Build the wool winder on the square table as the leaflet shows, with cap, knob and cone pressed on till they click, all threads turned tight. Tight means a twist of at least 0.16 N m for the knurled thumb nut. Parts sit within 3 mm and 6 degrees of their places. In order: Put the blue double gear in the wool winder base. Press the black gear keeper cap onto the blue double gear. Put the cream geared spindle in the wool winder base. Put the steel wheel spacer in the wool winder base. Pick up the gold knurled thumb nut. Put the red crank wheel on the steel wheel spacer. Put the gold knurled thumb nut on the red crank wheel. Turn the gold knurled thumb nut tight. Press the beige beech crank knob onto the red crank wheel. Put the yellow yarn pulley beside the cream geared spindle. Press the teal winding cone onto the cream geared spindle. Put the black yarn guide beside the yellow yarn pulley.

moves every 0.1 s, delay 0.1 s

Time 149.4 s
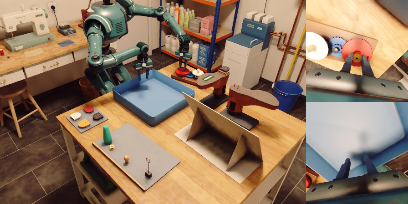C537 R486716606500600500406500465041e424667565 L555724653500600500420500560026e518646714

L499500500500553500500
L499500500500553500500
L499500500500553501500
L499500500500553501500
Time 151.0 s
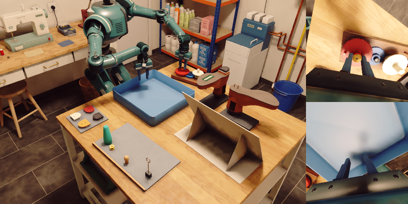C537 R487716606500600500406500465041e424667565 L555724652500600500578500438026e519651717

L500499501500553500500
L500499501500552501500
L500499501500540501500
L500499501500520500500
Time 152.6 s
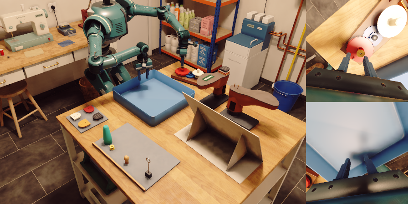C537 R486716606500600500406500465041e424667565 L553716657500600500493500400038e522645725

L481483547
L481484547
L482484546
L485487539
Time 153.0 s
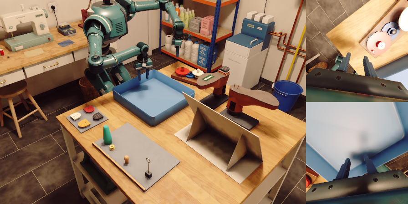C537 R486716606500600500406500465041e424667565 L545708677501600500493500400038e525637748

L488490530501500501500
L493495517
hold
hold
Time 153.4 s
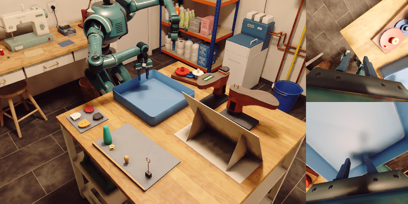C537 R486716606500600500406500465041e424667565 L540703690501600500493500400038e523633762

hold
L500500500
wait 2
L500501500
hold
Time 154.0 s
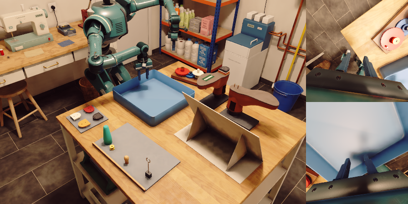C537 R486716606500600500406500465041e424667565 L540703690500600500493500400038e523633762

hold
hold
B498499501
B494497505
B489493511
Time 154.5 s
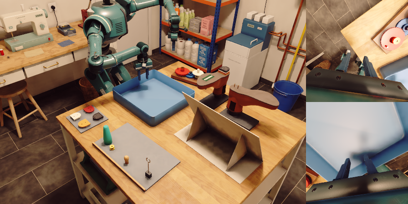C537 R486716606500600500406500465041e424667565 L540704690500600500493500400038e523633762

L500499500 B482489517
B476485522
B471482527
B466478532
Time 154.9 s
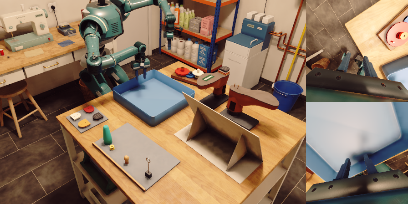C537 R482716608500600500408500460041e422667563 L531704695500600500499500400038e512633765

B461475537
B456472542
B452469545
B449467548
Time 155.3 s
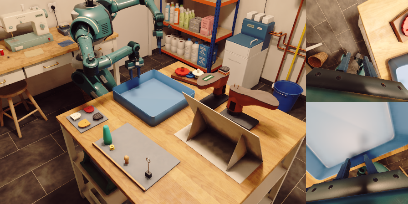C537 R471716610500600500414500449041e418667559 L510704702500600500511500401038e485633769

B447465551
B445463554
B443461555
B441461556
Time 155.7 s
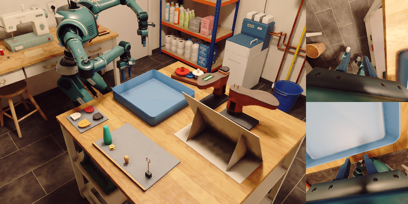C537 R458716610500600500423500436041e413667552 L481704708500600500526500403038e446633770

B441461557
B441461557
B441461556
B442461555
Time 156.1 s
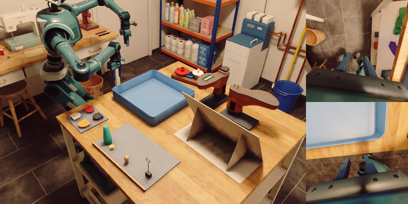C537 R442716609500600500435500424041e408667544 L448704709500600500542500409038e403633764

B444463553
B447465551
B450467548
B453469545
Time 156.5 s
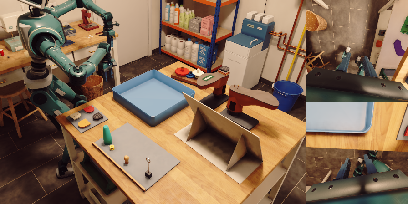C537 R429716605500600500448500415041e406667535 L419704704500600500556500417038e365633752

B457472541
B461475537
B466478532
B471482527
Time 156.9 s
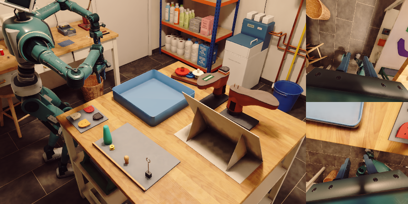C537 R419716600500600500459500409041e405667528 L397704698500600500566500425038e336633737

B477486522
B483489517
B489493511
B494497505
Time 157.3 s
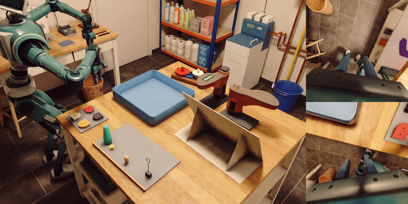C537 R414716597500600500465500406041e405667524 L386703694500600500571500429038e322633728

B495498505
B490495513
B481491526
B471486538
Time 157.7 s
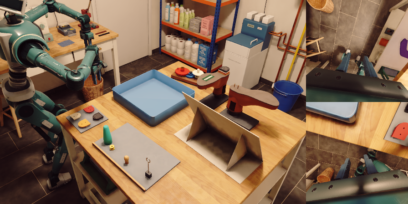C537 R413716598500600500468500405041e405667523 L382704693500600500573500431038e317633726

B463481548
B456477557
B451474565
B447471571
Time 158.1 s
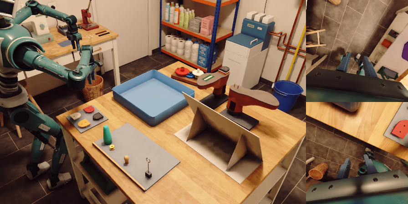C537 R403716599500600500483500402041e407667524 L358704688500600500583500444038e291633712

B445470574
B444469576
B444469575
B445470573
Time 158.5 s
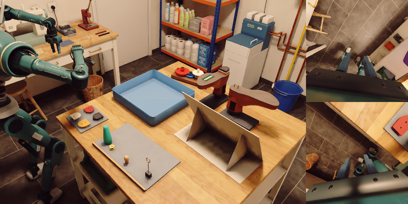C537 R390716597500600500505500400041e410667525 L325704674500600500593500464038e255633683

B448472569
B453475563
B459479555
B466483546
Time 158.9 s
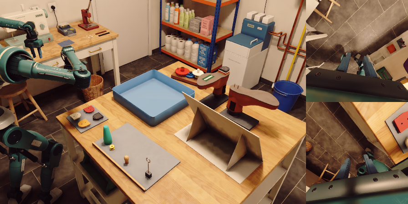C537 R378716593500600500526500403041e413667527 L299703655500600500599500483038e228633649

B474487535
B483491523
B492496511
hold
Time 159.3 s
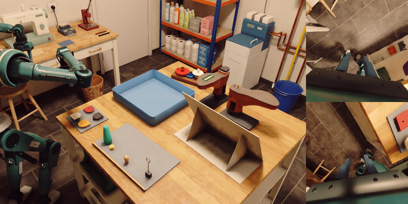C537 R373716591500600500534500406041e414667529 L289703645500600500600500492038e217633628

hold
hold
hold
R507499489
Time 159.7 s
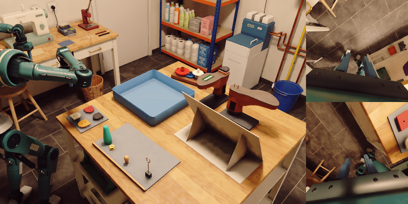C537 R373716591500600500535500406041e414667529 L288704645500600500600500493038e217633628

R515497478
R523495468
R527495461
R529495457
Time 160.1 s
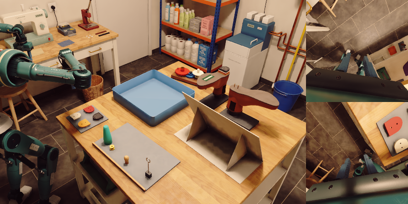C537 R380715580500600500535500406041e416661518 L289704645500600500600500493038e217633628

R530494456
R531494457
R530494457499499500500
R530494456e475458455
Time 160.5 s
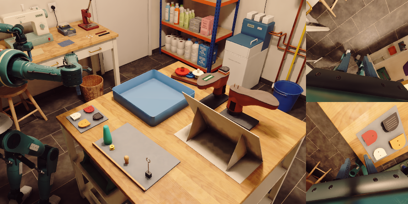C537 R393712561500600501535500406041e413643493 L288704645500600500600500493038e217633628

R530494455e471464459
R531494456e470469464
R531494456e470474469
R530494456e471480475
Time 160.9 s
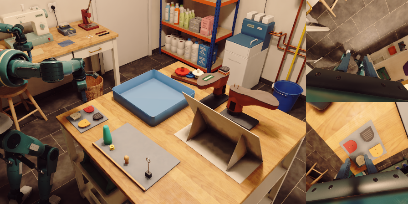C537 R406710542500600500535500406041e401626475 L288703645500600500600500493038e217633628

R530494456e472485477
R530494456e475490481
R530495456e479493485
R530495457499499500500e482496486
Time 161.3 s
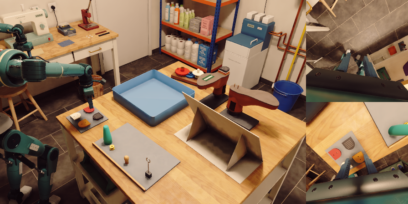C537 R419707523500600501535501406041e388619465 L288704645500600500600500493038e217633628

R530495457e485500488
R530496456e488501490
R530498456e492504492
R530499456e496507494
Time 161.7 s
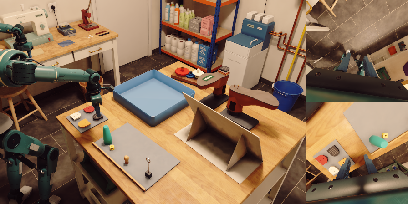C537 R432706504500600501536501407041e381619460 L288703645500600500600500493038e217633628

R530500456e500509496
R530500456e503511497
R530501457
R530502457
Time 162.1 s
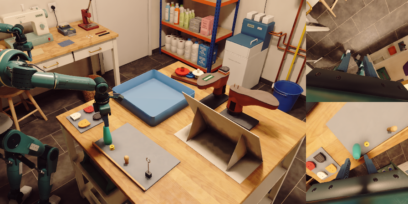C537 R446705484500600501536501407041e381623457 L288703645500600500600500493038e217633628

R529505457
R528514459
R526523463499499500500
R524528466
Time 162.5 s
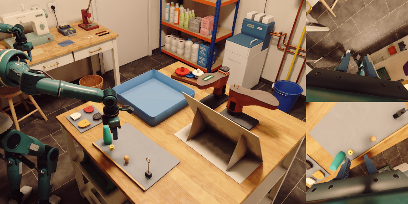C537 R458710466500600501536501407041e386630459 L288704645500600500600500493038e217633628

R522529470
R517523477
R512515485
R506507493
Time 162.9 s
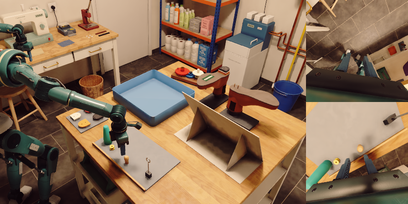C537 R466721454500600501536501407041e395642465 L289704645500600500600500493038e217633628

R502502498
hold
hold
R506508499
R511515499
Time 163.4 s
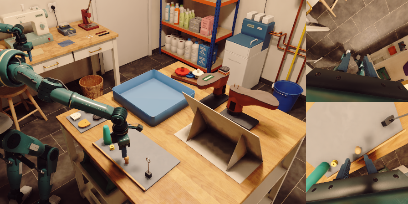C537 R467722453500600500537500407041e397644466 L288704645500600500600500493038e217633628

R510520501501500500500
R505521500
R502518499
R501513500e500514504
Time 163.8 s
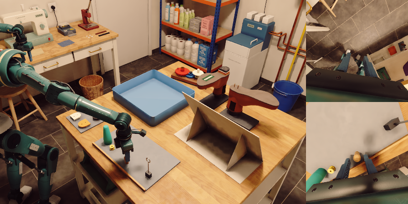C537 R471730452500600501536501407041e402653473 L289704645500600500600500493038e217633628

hold
R500502499
hold
R500500501500500500460
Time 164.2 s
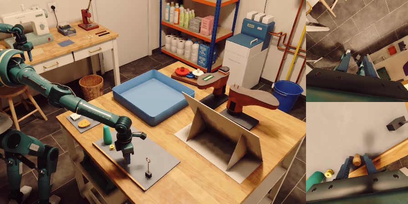C537 R471734452500600501536501407041e403657474 L288704645500600500600500493038e217633628

hold
hold
hold
hold
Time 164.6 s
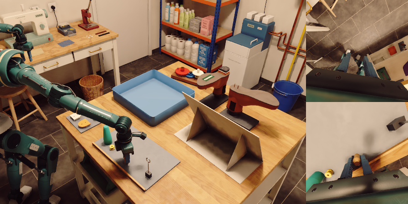C537 R471734452500600501536501407023e402657474 L288704645500600500600500493038e217633628

hold
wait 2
R499488501
R498477506
R493477518
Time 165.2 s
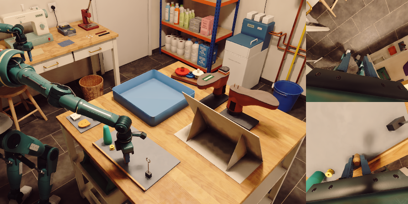C537 R471732453500600501536501407021e402655473 L289704645499600500600501493038e217633628

R489484531
R485490542
R483494549e489480490
R482497551e492485494
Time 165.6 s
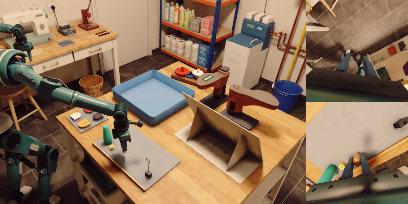C537 R466724465500600500536500407021e396642466 L288704645500600500600501493038e217633628

R482498551501501500500e496488498
R482497551e499490501
R482497551e502492504
R482497551e505495506
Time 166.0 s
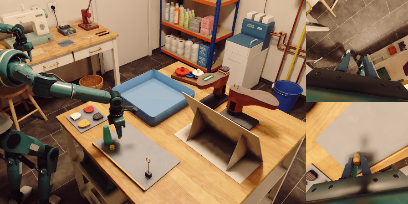C537 R459722487501600501536500407021e394636464 L288704645499600500600501493038e217634628

R482497551
R482497551
R482497551
R482497551
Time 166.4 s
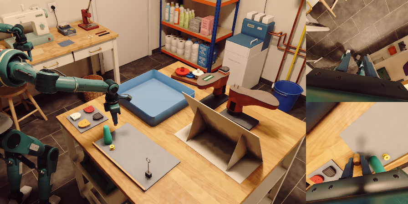C537 R451721510500600501535501407021e397634468 L288704645500600500600500493038e217633628

R482497551500501500500
R482497551e514510517
R482497551
R483497551501500500500
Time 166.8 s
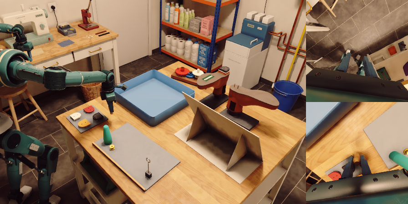C537 R443719532500600500535500406021e403636475 L288704645499600500600501493038e217633628

R482497551
R482497551
R482497551
R482497551
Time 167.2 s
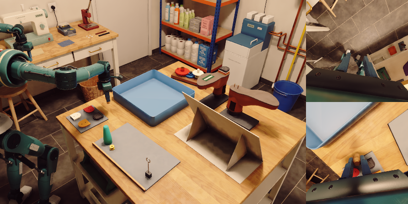C537 R435718554500600501535501406021e410642487 L288704645500600500600500493038e217633628

R482496551501501500500
R482496550
R482497550
R483497551e505514547
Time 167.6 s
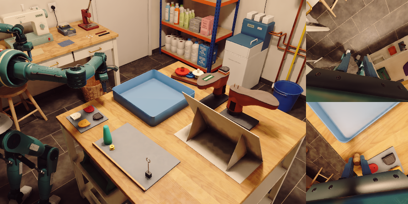C537 R427716577500600501534501406021e416650503 L288704645500600500600501493038e217633628

R482497551
R482496551
R482497551500501500500
R482497550
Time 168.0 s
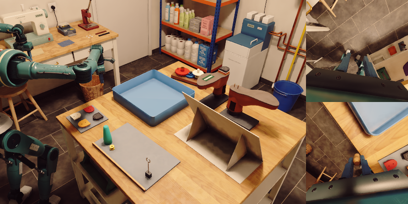C537 R421715596500600501534501406021e416656524 L288704645500600500600501493038e217633628

R482496550
R482496550
R482497551
R482497550
